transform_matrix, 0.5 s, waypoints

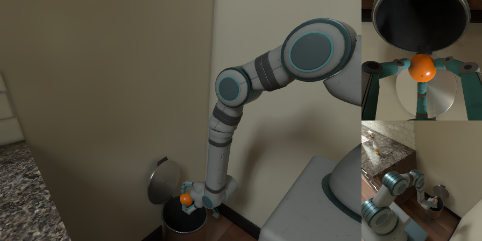R 587 -67 459, 71 0 -71, 35 87 35, 55, tips 0 -38 178, 32 20 178, -31 19 178. Camera 75 467 1197, 67 -64 -39, -69 -72 -1
matrix: -0.617 0.350 0.705 0.587 0.495 0.869 0.002 -0.067 -0.612 0.350 -0.709 0.459; gripper: 0.055; thumb: 0.000 -0.038 0.178; index: 0.032 0.020 0.178; middle: -0.031 0.019 0.178

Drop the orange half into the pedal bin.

matrix: -0.594 0.337 0.731 0.615 0.496 0.868 0.002 -0.066 -0.634 0.363 -0.683 0.380; gripper: 0.040; thumb: 0.000 -0.025 0.173; index: 0.014 0.011 0.170; middle: -0.015 0.010 0.171
